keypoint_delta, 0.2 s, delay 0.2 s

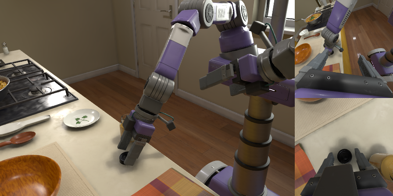R -88 482 610, -47 87 -16, -34 0 94, 68. L 164 257 566, -56 57 61, 83 39 40, 94. Camera 508, -2 44 90, 100 5 0

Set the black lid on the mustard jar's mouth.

R497508499487499536513500461
